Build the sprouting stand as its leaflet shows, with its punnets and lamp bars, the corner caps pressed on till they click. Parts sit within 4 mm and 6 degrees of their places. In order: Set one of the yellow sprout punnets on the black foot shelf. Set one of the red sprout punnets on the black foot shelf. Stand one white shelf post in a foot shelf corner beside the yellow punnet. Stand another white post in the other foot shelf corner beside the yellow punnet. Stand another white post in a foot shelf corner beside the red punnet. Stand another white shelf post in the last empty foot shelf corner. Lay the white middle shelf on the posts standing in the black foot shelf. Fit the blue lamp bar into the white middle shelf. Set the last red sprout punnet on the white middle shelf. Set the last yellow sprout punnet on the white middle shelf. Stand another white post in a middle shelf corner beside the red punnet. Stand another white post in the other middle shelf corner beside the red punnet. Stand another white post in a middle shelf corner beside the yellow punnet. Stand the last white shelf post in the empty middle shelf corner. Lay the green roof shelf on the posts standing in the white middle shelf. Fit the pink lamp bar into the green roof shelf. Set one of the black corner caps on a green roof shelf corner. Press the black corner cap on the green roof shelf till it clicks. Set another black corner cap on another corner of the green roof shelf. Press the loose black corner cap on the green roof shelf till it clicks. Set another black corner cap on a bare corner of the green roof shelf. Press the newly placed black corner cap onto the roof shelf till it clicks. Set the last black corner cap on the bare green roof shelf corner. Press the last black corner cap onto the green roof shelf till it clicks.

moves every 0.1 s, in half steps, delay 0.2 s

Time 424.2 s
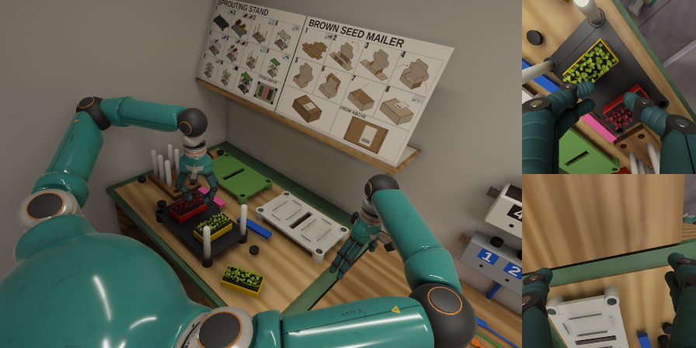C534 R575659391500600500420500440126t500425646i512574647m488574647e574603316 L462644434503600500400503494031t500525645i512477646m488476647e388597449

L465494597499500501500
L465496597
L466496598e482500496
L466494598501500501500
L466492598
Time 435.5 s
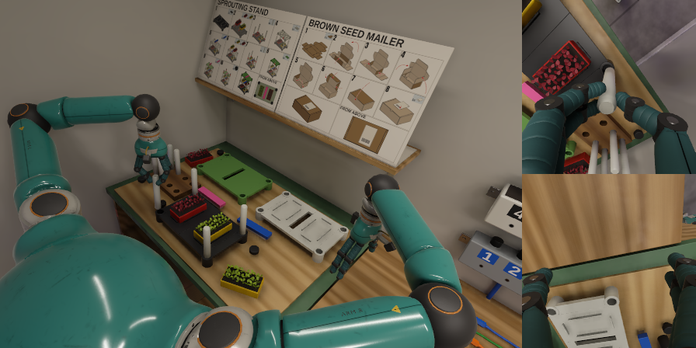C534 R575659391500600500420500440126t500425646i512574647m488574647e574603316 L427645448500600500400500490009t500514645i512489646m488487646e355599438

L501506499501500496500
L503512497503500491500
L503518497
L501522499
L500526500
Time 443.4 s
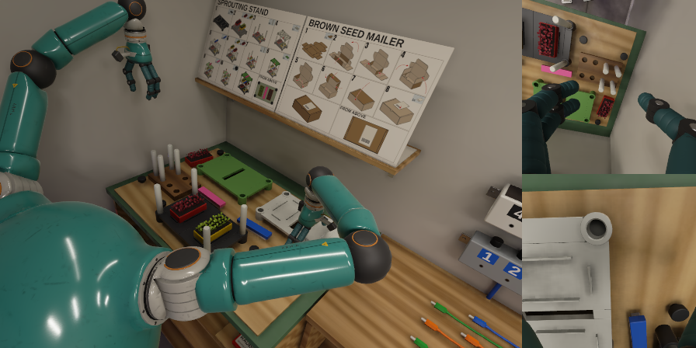C534 R547675420500600500432500427126t500399626i512601630m488601630e554607346 L411591490499600500415500552066t500542645i512459646m488459646e362567447

R500502523
R501504548
R501506565500502500500
R502506569e488508564
R501506571501502499500
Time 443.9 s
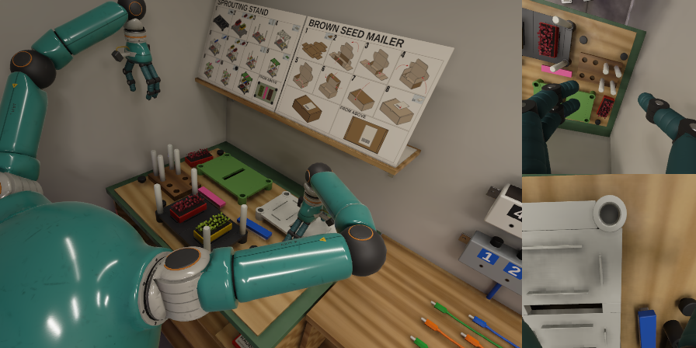C534 R547675429500600500432500427126t500399626i512603629m488603629e554609355 L411591490499600500415500552066t500542645i512459646m488459646e362567447

R501506571
R501510565
R501514557501502499500
R500524534
R502534513
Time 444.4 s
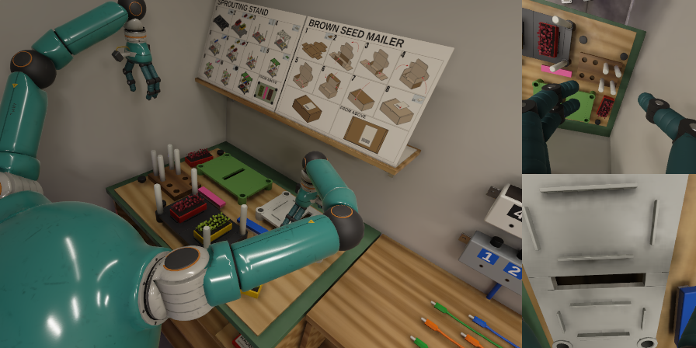C534 R547678446500600500431500428126t500399626i512603629m488603629e549612372 L411591490499600500415499552066t500542645i512459646m488459646e362567447

R501524501
hold
hold
Rt500504504i500495503m500495503
Rt500505505i500494504m500494504
hold
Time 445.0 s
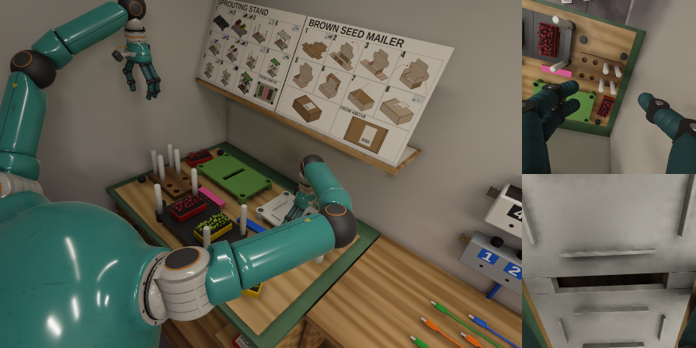C534 R547682448500600501430501428126t500399626i512602629m488602629e548615374 L411591490499600500415500552066t500542645i512459646m488459646e362567447

Rt500505504i500496502m500496502
Rt500505504i500496502m500496502
Rt500505504i500496502m500496502
Ri500496502m500496502
Rt500499499i500501499m500501499
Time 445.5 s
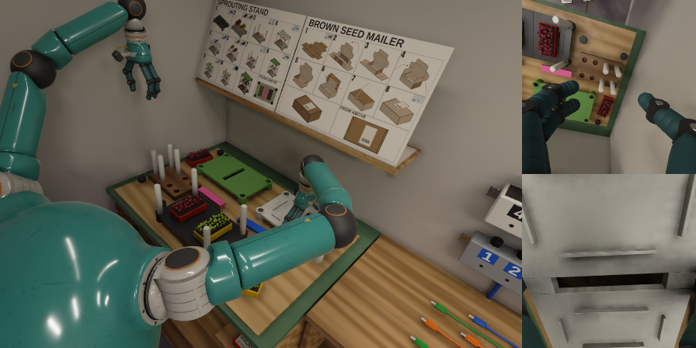C534 R547682448500600501430501428126t500407633i512594634m488594634e548615374 L411591490499600500415500552066t500542645i512459646m488459646e362567447

Rt500511506i500492505m500492505
Rt500526512i500481510m500481510
Rt500538514i500470513m500471513
Rm500471512
R500502500t500538513i500469512m500469512
R500490500
R500476500
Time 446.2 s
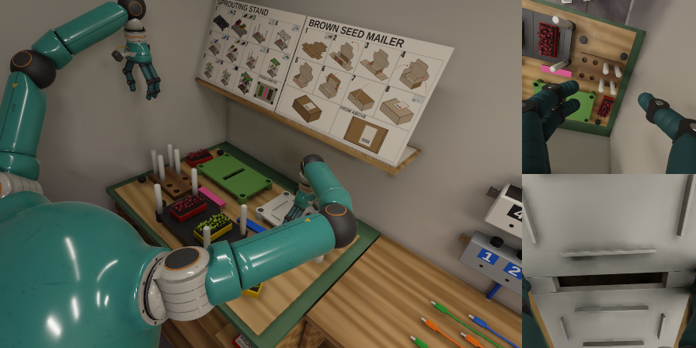C534 R547682448500600501430501428126t500411635i512591635m488591635e548614374 L411591490499600500415500552066t500542645i512459646m488459646e362567447

R499464499
R494462494e500476494
R481468482
R468478469
R461482460
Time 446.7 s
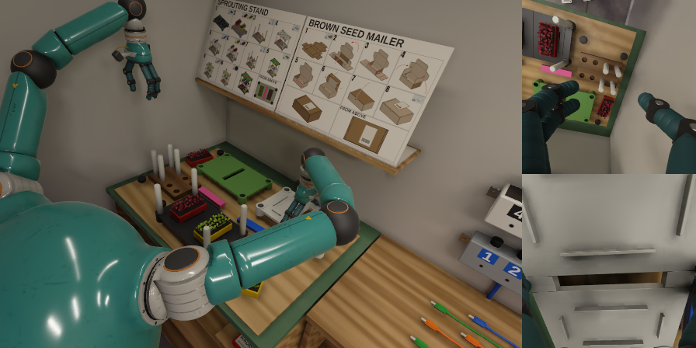C534 R546674446500600501430501428126t500410636i512590636m488590636e549610371 L411591490499600500415500552066t500542645i512459646m488459646e362568447

R458482457
R460482458499500501500
R463478461
R474458475
R486434489
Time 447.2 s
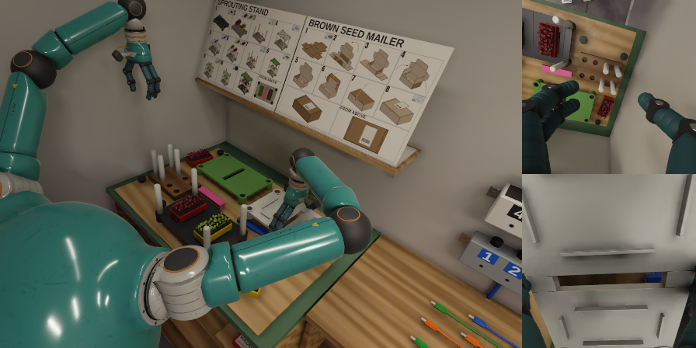C534 R535670435501600501430501428126t500410636i512590636m488590636e551607362 L411591490499600500415500552066t500542645i512459646m488459646e362568447

R493412496e493464496
R492402500
R469414503
R439438505
R415462507
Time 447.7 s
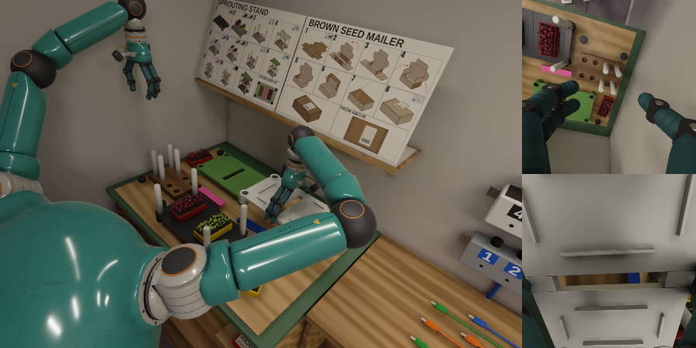C534 R531649434500600501430501428126t500410636i512590636m488590636e550599362 L411591490499600500415500552066t500542645i512459646m488459646e362567447

R400482509
R391492509e475484548
R390492507e471484553
R390492507500498500500e468482553
R390492507
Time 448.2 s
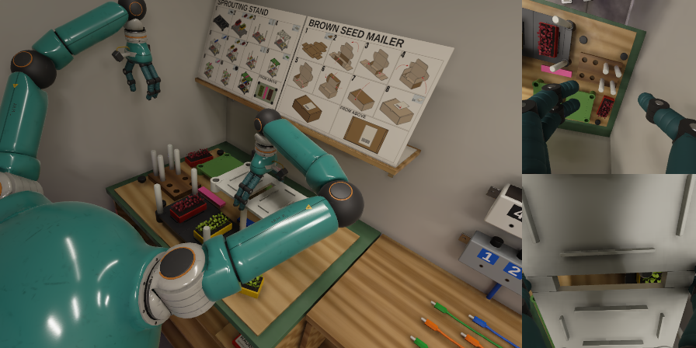C534 R505643436501600501430501428126t500410636i512590636m488590636e544595373 L411592490499600500415500552066t500542645i512459646m488459646e362568448

R391492509
R393492507
R393492507e446482559
R401492507e446484553
R425498505e457488539
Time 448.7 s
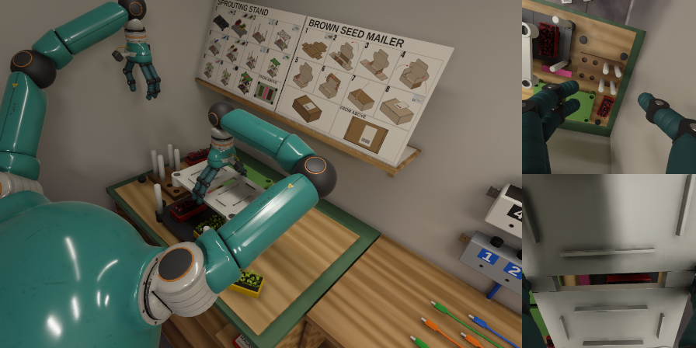C534 R475641437501600501431501428126t500410636i512590636m488590636e532591389 L411591490499600500415499552066t500542645i512459646m488459646e362567447

R455502503
R480502503
hold
R500498500
hold
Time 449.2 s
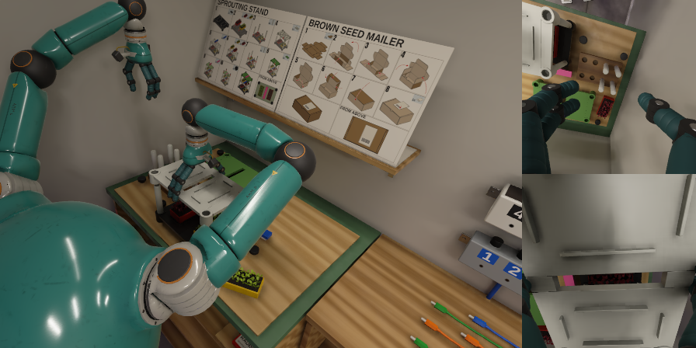C534 R464642438500600501431501428126t500410636i512590636m488590636e524590396 L411591490499600500415500552066t500542645i512459646m488459646e362567447

hold
R503502497t500537513i500469512m500470512
R504508496
R503516497501502501500
R500520500
R500520500500500500500
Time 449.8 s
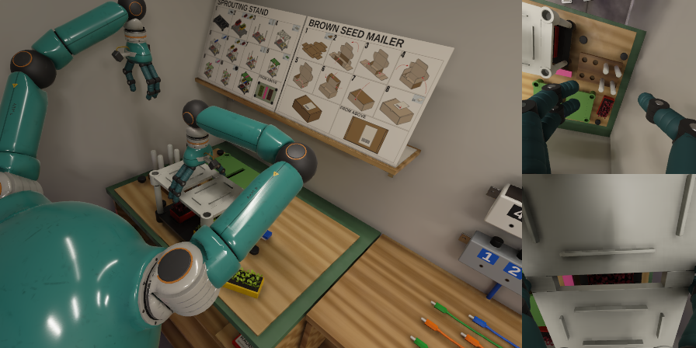C534 R464644438500600501431501428126t500410636i512590636m488590636e526591395 L411591490499600500415500552066t500542645i512459646m488459646e362567447

R500516500
R500514500
R500512500
hold
hold
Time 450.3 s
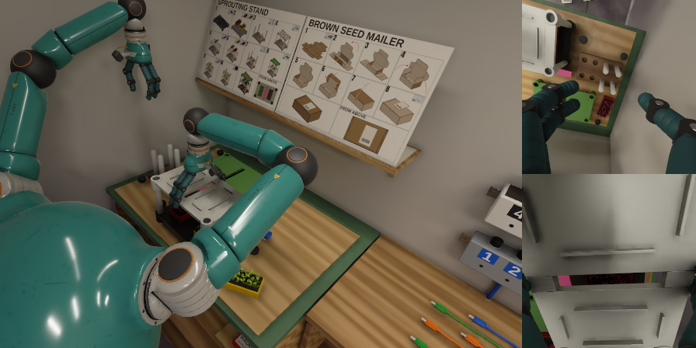C534 R464648438500600501430501428126t500410636i512590636m488590636e526593396 L411591490499600500415500552066t500542645i512459646m488459646e362567447

hold
Rt500518508i500485507m500485507
Rt500501500i500500501m500500501
Rt500499499i500502499m500502499
R500496500500500500500t500498498i500503498m500503498
Rt500497498i500503498m500503498
R500494500t500491492i500509494m500509494
R501478499t500490492
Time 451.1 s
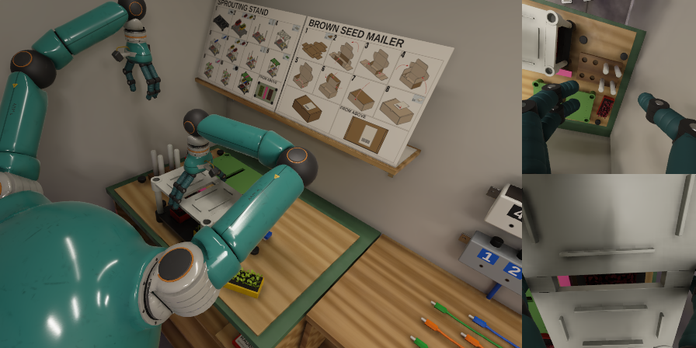C534 R464648438500600502431501428126t500407633i512593634m488593634e526593396 L411591490499600500415500552066t500542645i512459646m488459646e362567447

R504458499t500493494i500507496m500507496
R521454498500498500500
R542462497500496500500t500505504i500494503m500494503e521484470
R571476491500496500500t500512510i500487508m500487508e539492454
R590486487500494500500t500512510e550506446
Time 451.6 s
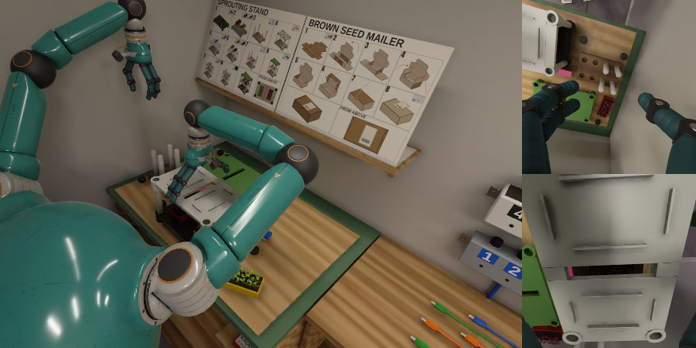C534 R467640437500600502431501427126t500398626i512602629m488602629e528589392 L411591490499600500415500552066t500542645i512459646m488459646e362568447

R602492487500492500500t500512510i500488508m500488508e551512441
R603494489499492499500t500512508i500489507m500489507e546512441
R600492489499492499500t500512508i500488508m500487508e540510441
R602496487499494499500t500512507i500488507m500488507e536512443
R596504487500494500500t500510505i500489505m500489505e530514449
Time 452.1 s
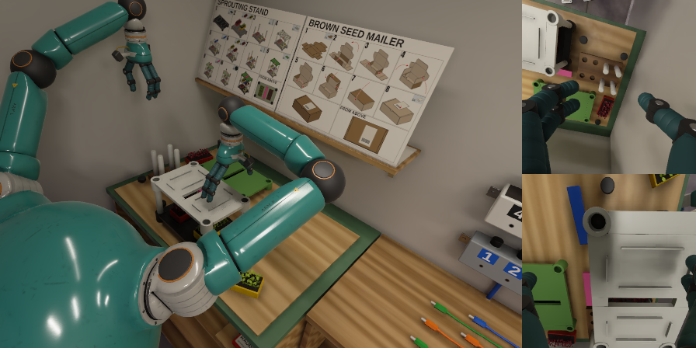C534 R492637435500600501436501423126t500415639i512584640m488584640e541592377 L411591490499600500415500552066t500542645i512459646m488459646e362567448

R592520489500494500500t500509503i500489503m500490503e529520450
R573544490500494500500t500507501i500490501m500491501e523524461
R554566494i500486501m500486501e519526471
R530578495t500504500i500487500m500487500e514526483
R513582498t500508500i500488500m500488500
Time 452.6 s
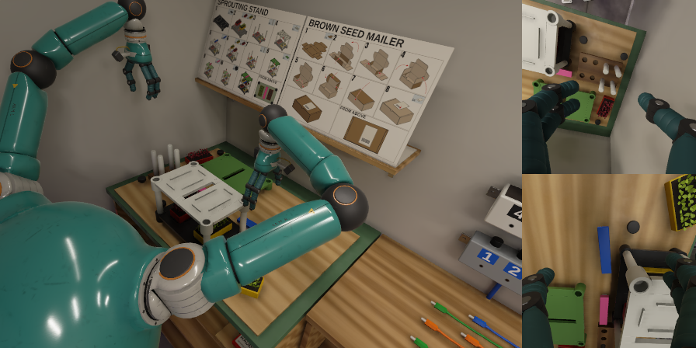C534 R515643432499600501440500420121t500429646i512568646m488568646e548598365 L411591490499600500415500552066t500542645i512459646m488459646e362567447

R503586500t500510500i500488500m500488500
R500582500t500510500i500488500m500488500
R499568499500498500500t500508500i500488500m500488500
R499550499t500508500i500488500m500488500
R500526500t500509500i500488500m500488500
